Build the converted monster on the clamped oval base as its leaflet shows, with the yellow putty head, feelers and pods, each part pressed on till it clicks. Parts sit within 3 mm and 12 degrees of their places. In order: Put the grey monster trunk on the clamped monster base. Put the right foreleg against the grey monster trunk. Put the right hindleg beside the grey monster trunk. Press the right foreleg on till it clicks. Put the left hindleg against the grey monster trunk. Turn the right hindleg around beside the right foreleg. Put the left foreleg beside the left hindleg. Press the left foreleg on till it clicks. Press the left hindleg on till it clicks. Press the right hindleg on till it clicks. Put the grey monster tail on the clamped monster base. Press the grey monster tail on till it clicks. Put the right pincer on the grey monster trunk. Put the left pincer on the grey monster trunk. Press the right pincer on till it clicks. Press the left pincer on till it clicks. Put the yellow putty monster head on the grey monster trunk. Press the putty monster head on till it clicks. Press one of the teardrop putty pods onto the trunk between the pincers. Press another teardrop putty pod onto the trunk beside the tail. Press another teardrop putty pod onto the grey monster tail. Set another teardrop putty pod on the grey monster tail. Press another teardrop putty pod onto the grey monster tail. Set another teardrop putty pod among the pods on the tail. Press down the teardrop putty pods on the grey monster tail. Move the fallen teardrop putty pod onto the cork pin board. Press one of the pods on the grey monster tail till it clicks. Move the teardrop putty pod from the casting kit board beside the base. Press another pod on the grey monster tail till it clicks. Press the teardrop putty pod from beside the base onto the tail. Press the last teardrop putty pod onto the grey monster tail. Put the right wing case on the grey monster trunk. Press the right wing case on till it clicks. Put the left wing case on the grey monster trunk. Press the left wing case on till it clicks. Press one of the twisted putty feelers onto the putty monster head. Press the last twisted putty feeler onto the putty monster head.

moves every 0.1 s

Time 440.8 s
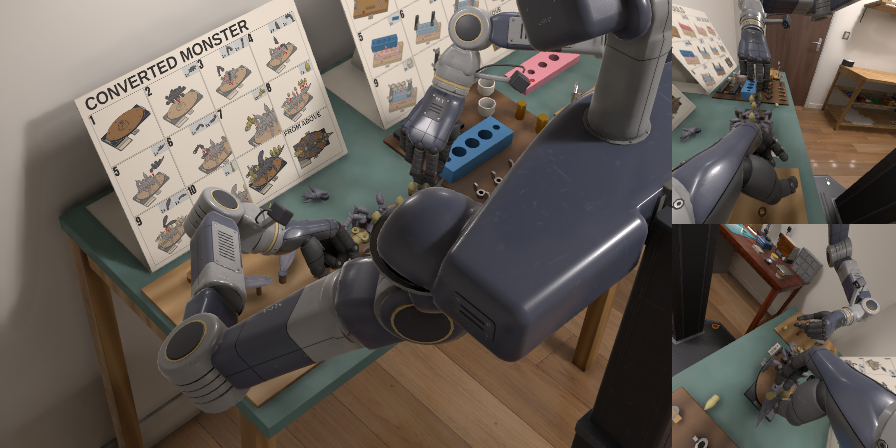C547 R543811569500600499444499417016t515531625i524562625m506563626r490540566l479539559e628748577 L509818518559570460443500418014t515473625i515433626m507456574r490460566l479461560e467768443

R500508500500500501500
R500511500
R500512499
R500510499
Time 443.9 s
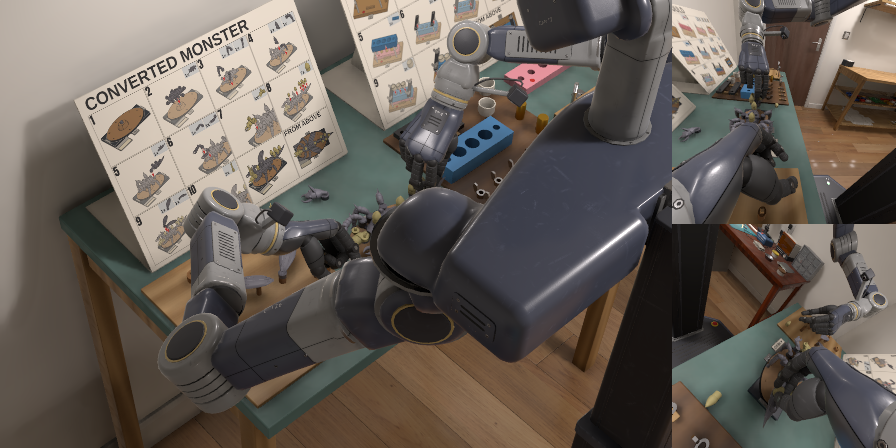C547 R543818569499600499444499417000t515540623i524557625m504552623r490542557l478541552e627752575 L509818518559570460443500418014t515473625i515433626m507456574r490460566l479461560e467768443

R500507499i496483493m501492496e497500501
R500508499
R500510499
R500512499t504529486i498483493m500490495
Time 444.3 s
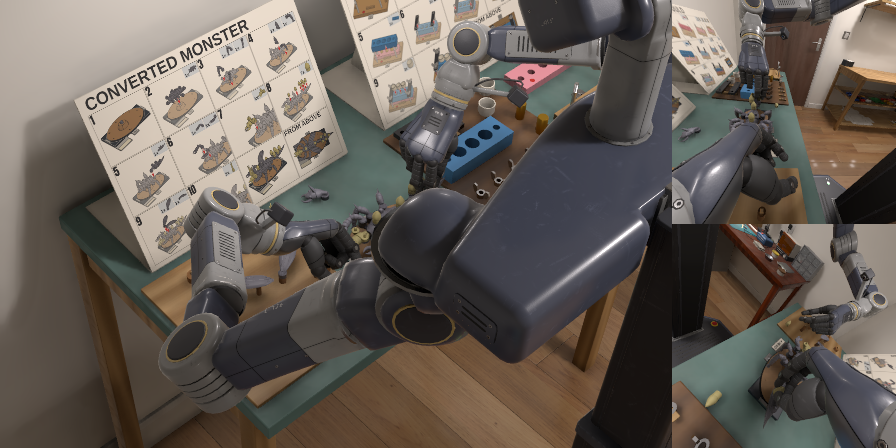C547 R543818569499600499444498417000t516540623i523558626m505551623r490542556l478542551e627752576 L509817517559570460443500418014t515473625i515433626m507456574r490460566l479461560e467768443

R500513498
R500513498
R499512499
R499508499
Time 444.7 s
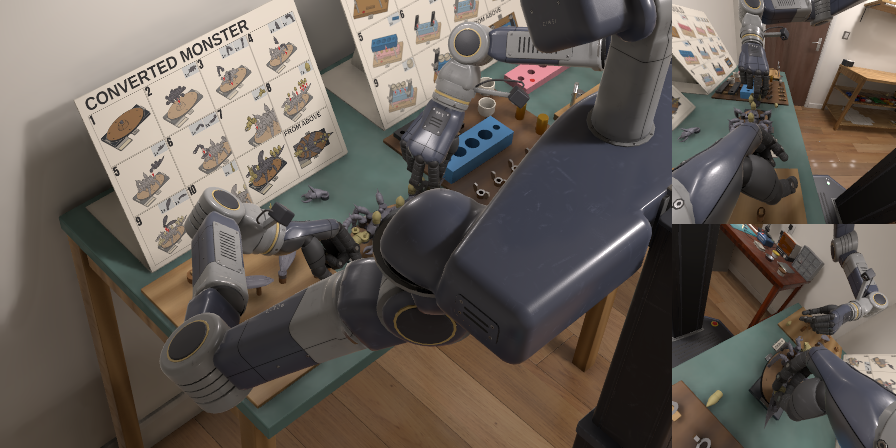C547 R543819569499600499444498417000t515540623i525551624m504551622r490542556l478542551e627752576 L510817517559570460443500418014t515473625i515433626m507456574r490460566l479461560e467768443

R499503498 L499500500
R498500498
R498498498t504527486i497495497
R498498497
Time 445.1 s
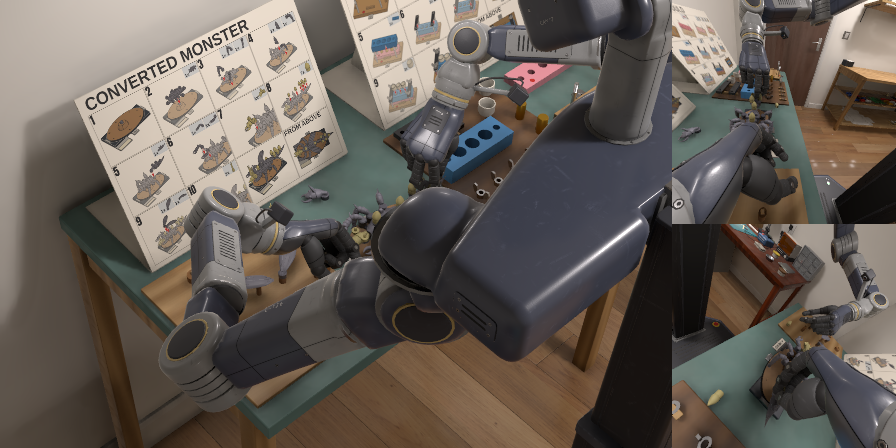C547 R543818570500600499445499417000t514542623i523546622m503552624r490542556l478542551e627752576 L509818518559570460443500418014t515473625i515433626m507456574r490460566l479461560e467768443

Rt505528486i498494497m502488493
hold
hold
R498496493m499484492
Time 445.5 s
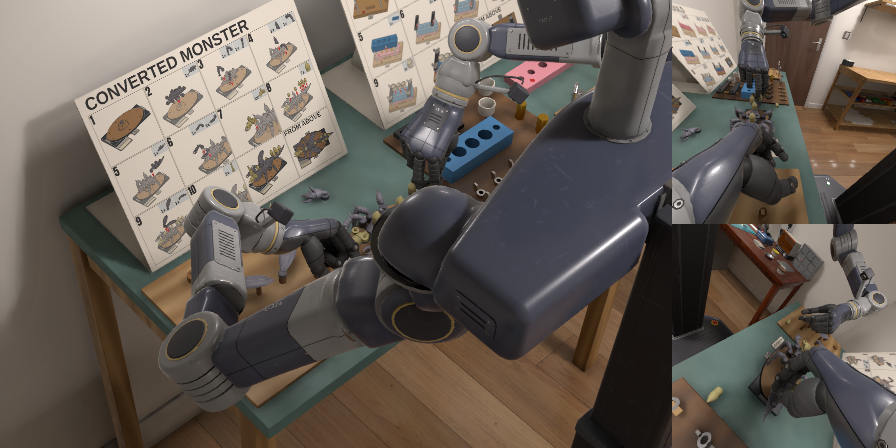C547 R543818571500600499444499417000t516547622i526549623m507556625r490542556l478542551e627751576 L509818518559570460443500418014t515473625i515433626m507456574r490460566l479461560e467768443

R499493493500499500500
R498490493
R496488496
R494486496t507520490i498496498m504486491
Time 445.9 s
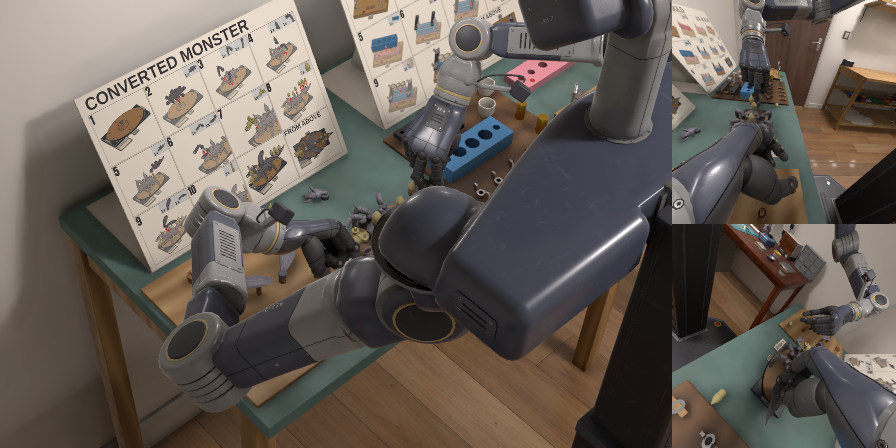C547 R544817570501600499445500417000t512549620i523545621m501555627r490542556l478542551e628751576 L510818518559570460443500418014t515473625i515433626m507456574r490460566l479461560e467768443

R494484496t505513494i498498500m504488492e499492503
Rt503506498i499500501m502493496r500500501l501499501
Rt502507497i499498499
Rt503508497i499497499m500491496r500500502l501499502
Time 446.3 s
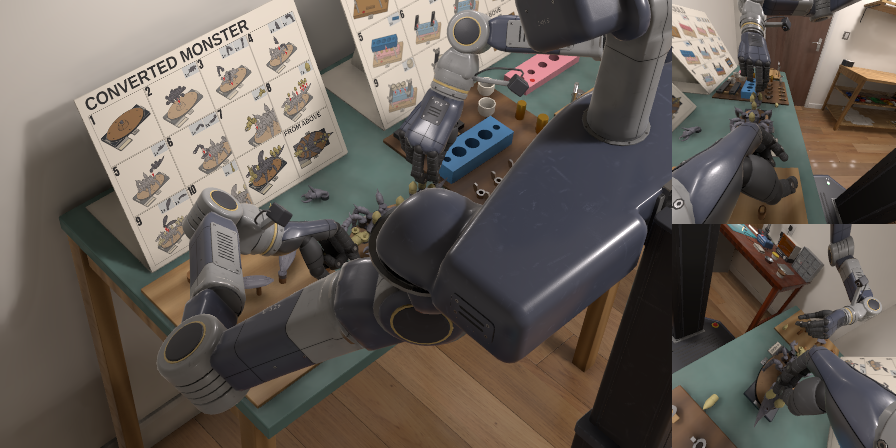C547 R542813569500600499445500417000t514551620i523548623m506553625r490542557l479541552e627748577 L509818517559570460443500418014t515473625i515433626m507456574r490460566l479461560e467768443

Rt503509496i499496498m499490495
Rt503510495i498496498
R500499499t503512494i498495498m499489494
R500497499500501500500t502505498i499499499m500493496r499501497l500500498
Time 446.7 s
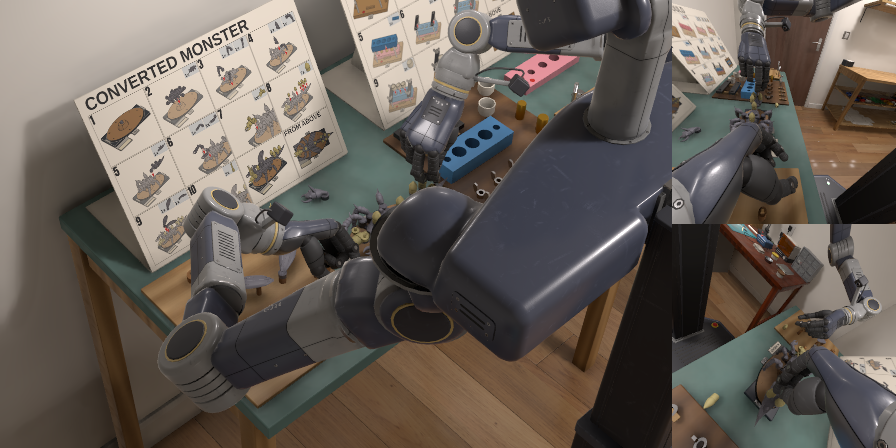C547 R543813569500600499444499417000t514551620i523548623m505553625r490542558l479541553e628749577 L509818518559570460443500418014t515473625i515433626m507456574r490460566l479461560e467768443

Rt501495501i501503502m501497499
R501498499t500492502i502505502m500499500l500501498
Rr500499501l500500501
Rt499493502i502505502r500499503l500499502
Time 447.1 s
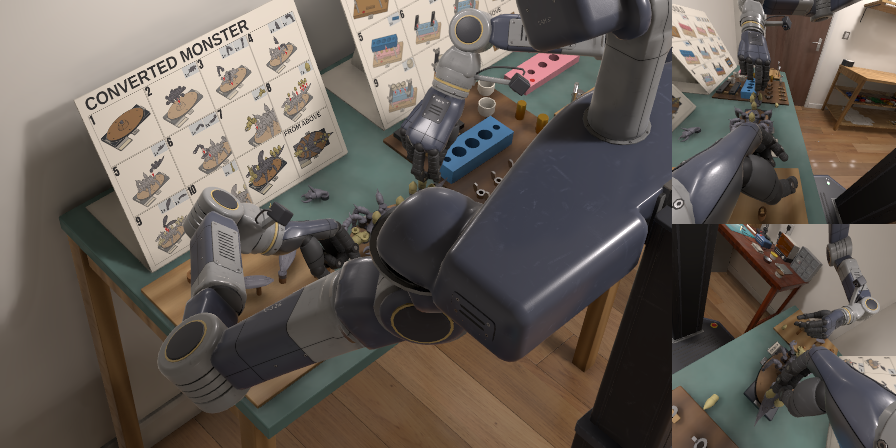C547 R543812569500600499444499417000t514549620i524548624m505553625r490543556l478542551e628748577 L509818518559570460443500418014t515473625i515433626m507456574r490460566l479461560e467768443

R501496499500501500500r500499503l501499503
R501490499500502500500t499493501m500499500r500499502
R504489499499507501500i502504502m500501500r500500502
R508494499498515502500t498494501m500501500r500500501
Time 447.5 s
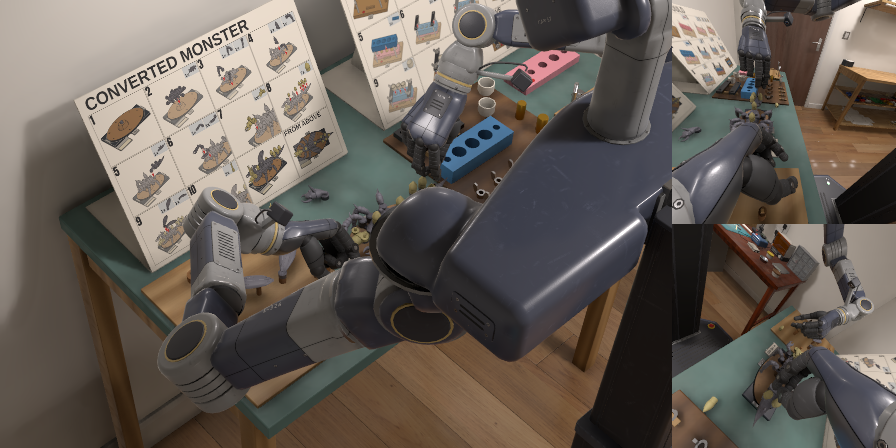C547 R543809569499600499440498420000t515546620i526553626m505552625r490541559l479540554e631748576 L509818518559570460443500418014t515473625i515433626m507456574r490460566l479461560e467768443

R512498499497522502500l500500501e529504486
R514500498496526502500t499506498i498495498m500496498r500500501e535504481
R514500499495528502500t499492502i499498500m500499501r500498506l500499505e534505478
R513500499494529502500t499494502e533505476
